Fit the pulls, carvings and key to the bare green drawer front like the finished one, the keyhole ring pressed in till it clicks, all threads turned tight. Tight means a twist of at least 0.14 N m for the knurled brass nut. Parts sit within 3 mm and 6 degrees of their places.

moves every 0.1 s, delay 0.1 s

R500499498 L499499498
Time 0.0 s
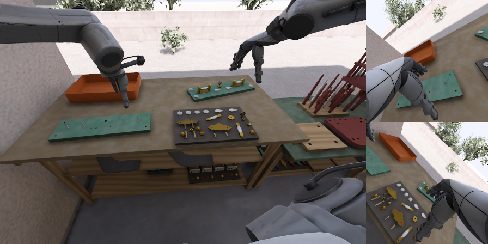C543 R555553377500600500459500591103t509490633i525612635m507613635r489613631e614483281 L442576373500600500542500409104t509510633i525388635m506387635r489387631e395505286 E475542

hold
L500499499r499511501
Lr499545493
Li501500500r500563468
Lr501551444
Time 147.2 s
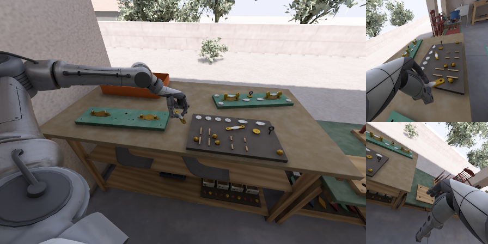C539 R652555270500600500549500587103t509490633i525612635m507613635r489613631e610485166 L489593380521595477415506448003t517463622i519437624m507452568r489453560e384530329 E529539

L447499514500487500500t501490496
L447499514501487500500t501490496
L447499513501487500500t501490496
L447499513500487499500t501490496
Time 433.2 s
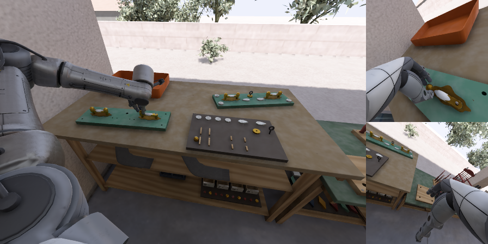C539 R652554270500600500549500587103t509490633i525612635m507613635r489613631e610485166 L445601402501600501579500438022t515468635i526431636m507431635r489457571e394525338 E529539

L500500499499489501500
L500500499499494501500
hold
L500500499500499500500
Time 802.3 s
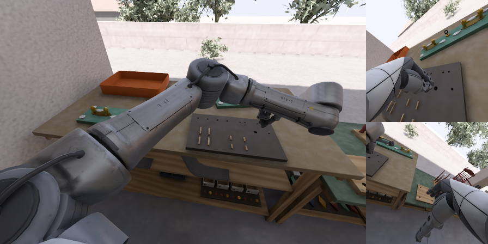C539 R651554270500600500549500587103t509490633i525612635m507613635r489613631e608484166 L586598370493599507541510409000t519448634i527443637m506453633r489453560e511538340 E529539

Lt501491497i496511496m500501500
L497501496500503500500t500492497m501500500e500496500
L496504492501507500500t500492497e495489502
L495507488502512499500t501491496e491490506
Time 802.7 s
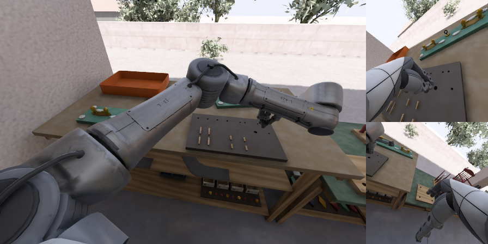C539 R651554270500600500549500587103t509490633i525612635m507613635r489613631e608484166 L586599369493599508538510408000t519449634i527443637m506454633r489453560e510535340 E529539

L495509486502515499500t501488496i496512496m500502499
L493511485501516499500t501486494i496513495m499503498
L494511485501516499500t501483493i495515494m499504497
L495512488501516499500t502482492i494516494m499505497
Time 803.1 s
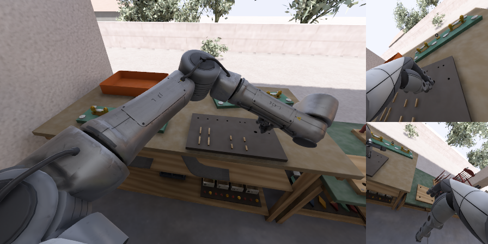C539 R651554270500600500549500587103t509490633i525612635m507613635r489613631e609484166 L584603364496599512518512402000t519448634i528443637m506454633r489453560e503534345 E529539

L496513493501514499500t502483493
L498511496501510499500t501485494i495515495m500503499
L498508499t501486494i496514495m501500500
L499505500500501500500t501485494
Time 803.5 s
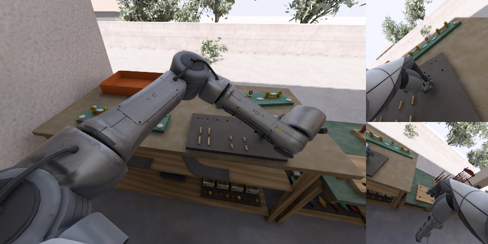C539 R651554270500600500549500587103t509490633i525612635m507613635r489613631e609484166 L584608361500599514500514401000t519449634i527443637m506455632r489453560e500537347 E529539

L499502500t501485494i496513495
Lt501485494
Lt501486494
Lt501485494
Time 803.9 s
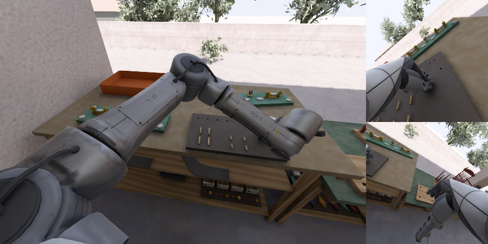C539 R651554270500600500549500587103t509490633i525612635m507613635r489613631e608484166 L584609361499599514500514401000t519449634i527444636m506455632r489453560e500537347 E529539

Lt501485494
Lt501487495i496510497
Lt500495498i499504499
Lt500501500i500499500m500499500
hold
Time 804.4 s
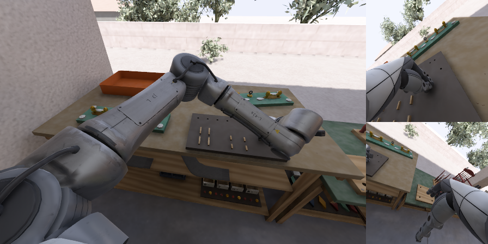C539 R651554270500600500549500587103t509490633i525612635m507613635r489613631e609484166 L584609361499599514500514401000t519449634i528443637m506454632r489453560e500537347 E529539

Lt500501500i499499500
Lt500502500m500498501
Lt499503500i499497501m501496501
Lt499508500i499493500m501488502r500501502
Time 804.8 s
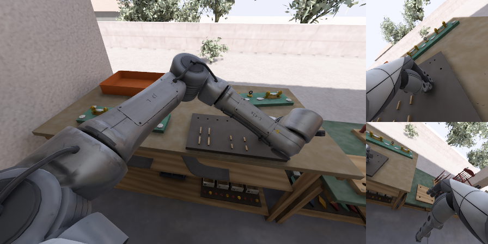C539 R651554270500600500549500587103t509490633i525612635m507613635r489613631e609484166 L584609361499599514500514401000t518450634i527442637m506455631r489453560e500537347 E529539

Lt498513500i500487500m501480503r500502506
Lt497520501i499490497m500474504r500503507
Lt497518502i499490497m500473504r500502507
Lt498510500i499495499m500489501
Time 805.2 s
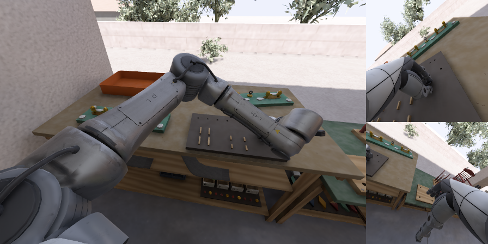C539 R651554270500600500549500587103t509490633i525612635m507613635r489613631e609484166 L584609361499599514500514401017t516464633i526431635m507432634r489456567e500537347 E529539

Lt499506501i500498501m500500501r500500503
Li500501501
Lt499504501m500503500
Li500501500
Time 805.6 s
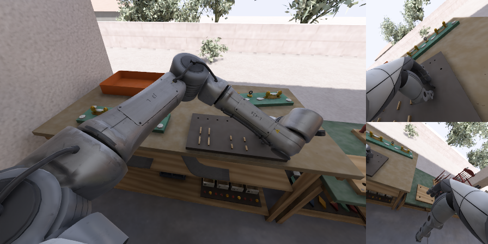C539 R651554270500600500549500587103t509490633i525612635m507613635r489613631e609484166 L584609361500599514500514401026t515470634i526428635m507428636r489456571e500537348 E529539

Lt499504501
hold
Lt499504501
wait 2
L499498499t499504500
L499495499
L498492499
L498490500t500498500e500493499
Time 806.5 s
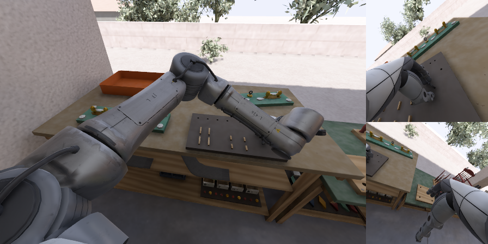C539 R651554270500600500549500587103t509490633i525612635m507613635r489613631e609484166 L584608361499599514500514401030t515474634i526428635m507428635r489456571e499536348 E529539

L499487500t501497500e499491499
L499483499e499491499
L499481499t500498500e498490499
L499482500e498490499
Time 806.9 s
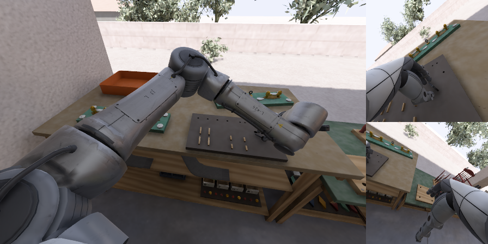C539 R651554270500600500549500587103t509490633i525612635m507613635r489613631e609484166 L584602361500599514500514401027t515471634i526428635m507428635r489456571e499532347 E529539

L499488500
hold
hold
hold
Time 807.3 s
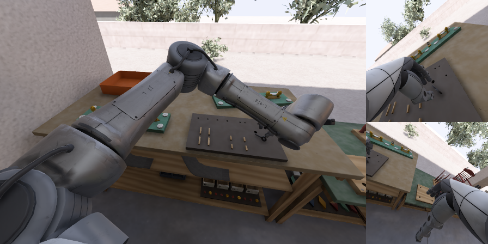C539 R651554270500600500549500587103t509490633i525612635m507613635r489613631e609484166 L584598361500599514500514401026t515470634i526428635m507428635r489456571e499530347 E529539

L498498500500503500500t500497500i500503500m500503500
L498498500499505501500t500494498m500502499
L497499500499508503500t500499500i500501500m500501500
L498500499499512504500t500498500i500501500m500501500
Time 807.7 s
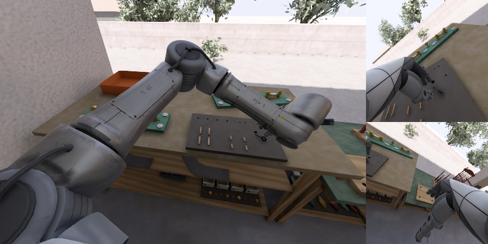C539 R651554270500600500549500587103t509490633i525612635m507613635r489613631e609484166 L583598361498599513492513401020t516466633i526431635m507430635r489456571e497529348 E529539

L498499500499515505500t500491498i499505499m500505499r500500498
L497499500499517505500t500501500i500501500m501500500r500500501
L497499500499517505500t499503501m500500501r500500501e490496504
L497499500499517505500
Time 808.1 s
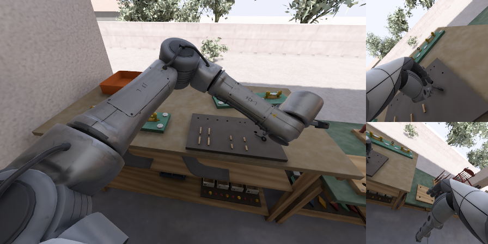C539 R651554270500600500549500587103t509490633i525612635m507613635r489613631e609484166 L583598361493599513468510406018t516466634i526432635m507431635r489456571e492528350 E529539

L497499499500517506500
L497500499500517506500
L497500499501517505500e493496502
L497500500501517505500
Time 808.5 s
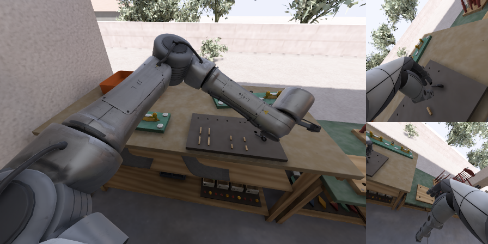C539 R652554270500600500549500587103t509490633i525612635m507613635r489613631e609484166 L582599361488598516444507417020t516467635i526432635m507432636r489456571e489526351 E529539

L497499500501517505500
L497499499502518505500
L497500499502518505500
L497500499502517505500
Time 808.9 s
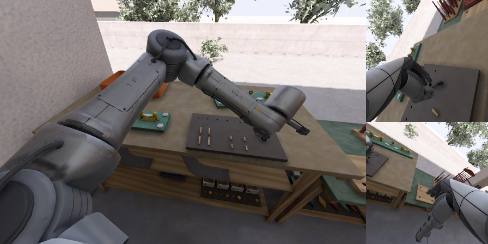C539 R652554270500600500549500587103t509490633i525612635m507613635r489613631e609484166 L581599361485596522424504435020t516467635i526432635m507432636r489456571e485524352 E529539

L497500499503516505500
L497499499503515504500e494495501
L497499499502512503500
L497499499501509502500
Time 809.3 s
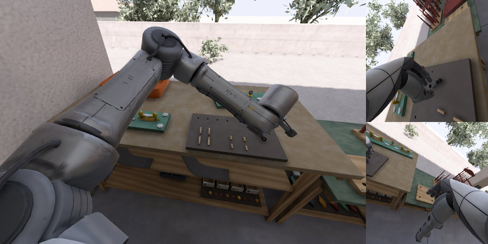C539 R652554270500600500549500587103t509490633i525612635m507613635r489613631e609484166 L580599361485594530412500453020t516467635i526432635m507432636r489456571e482523353 E529539

L498499499501505501500
hold
hold
hold
hold
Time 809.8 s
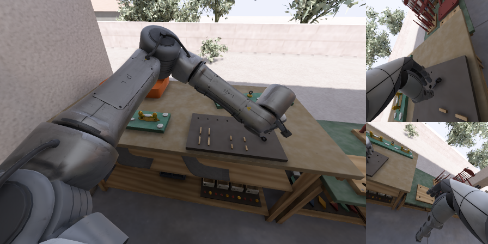C539 R652554270500600500549500587103t509490633i525612635m507613635r489613631e609484166 L580599361485594531410500457020t516467635i526432635m507432636r489456571e481522353 E529539

L503502498
L508505496
L514508495500499500500
L516510495
L511514498500499500500
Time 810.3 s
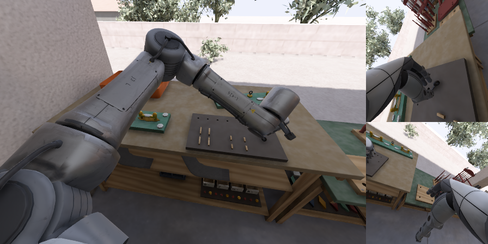C539 R652554270500600500549500587103t509490633i525612635m507613635r489613631e609484166 L585602360485594531410500456020t516467635i526432635m507432636r489456571e487526351 E529539

L504516502500499499500
L499514503500499499500e505510500
L498509503
L498505501
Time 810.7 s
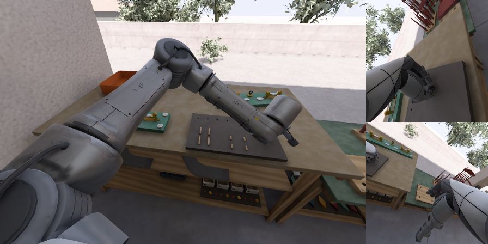C539 R651554270500600500549500587103t509490633i525612635m507613635r489613631e609484166 L587608360484594530411500455020t516467635i526432635m507432636r489456571e489529351 E529539

hold
L499500500
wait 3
Lt501496500i500503500m500504500
Lt501494500i500505500m500506500
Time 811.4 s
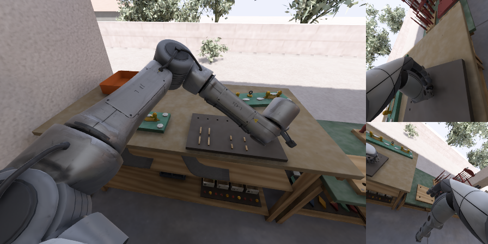C539 R652554270500600500549500587103t509490633i525612635m507613635r489613631e609484166 L587609361485594530411500455019t516467635i526432635m507432636r489456571e489530352 E529539

Lt501494500m500506500
Lt501495500i500505500m500506500
Lt501495500i500505500m500506500
Lt501495500i500505500m500506500
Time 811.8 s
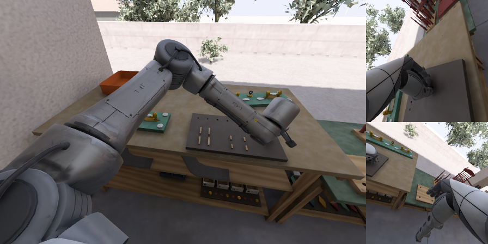C539 R652554270500600500549500587103t509490633i525612635m507613635r489613631e609484166 L587609361485594530411500455005t517460635i526438636m507440636r489456571e489530352 E529539

Lt501495500i500506500
Lt500498499i500502499
Lt501494497i499502498m500504497r500500499
Lt501489496i498503498m500506496r500500497
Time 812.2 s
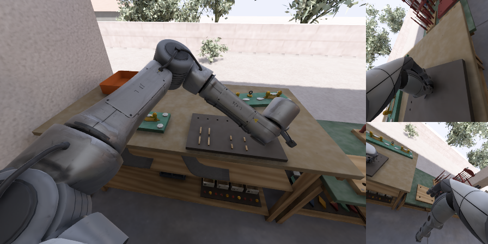C539 R652554270500600500549500587103t509490633i525612635m507613635r489613631e609484166 L587609361485594530411500455000t517459635i526441636m507443637r489456571e489530352 E529539

Lt501487495i499505498
Lt501488496r500500497
Lt501489496r500500497
Lt501490497m499506497r500500497
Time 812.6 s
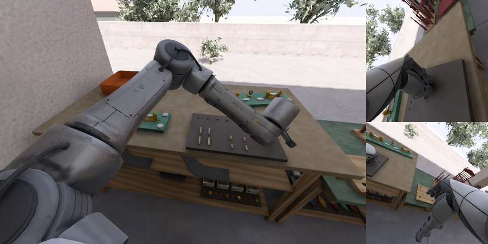C539 R652554270500600500549500587103t509490633i525612635m507613635r489613631e609484166 L587609361485594530411500455000t517457634i526441635m507443636r489456568e489530352 E529539

Lt501490497r500500497
Lt501490497r500499497
Lt501489496r500499497
Lt501489496r500499497
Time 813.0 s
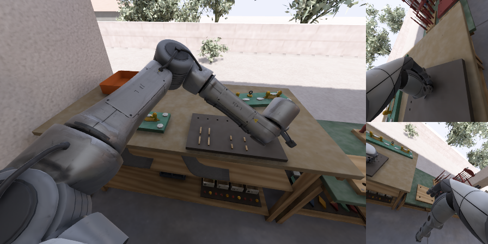C539 R652554270500600500549500587103t509490633i525612635m507613635r489613631e609484166 L587609361485594530411500455000t517457634i526441635m507443636r489456564e489530352 E529539

Lt501489496
Lt501490497r500499498
Lt501490497
Lt501490497r500499499
